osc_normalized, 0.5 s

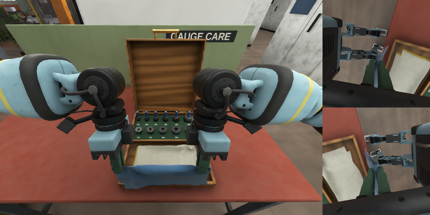R 307 -104 198, -34 0 -94, -94 1 34, 9. L 306 111 200, -35 -2 -94, 94 1 -35, 8. Base. Head 0 41. Camera 173 2 518, 75 0 -66, 0 -100 0

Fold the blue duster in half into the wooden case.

[0.000, 0.000, 0.000, 0.000, 0.000, 0.000, 0.90, 0.000, 0.000, 0.000, 0.000, 0.000, 0.000, 0.86, -0.004, 0.003, 0.002, 0.000, 0.000]
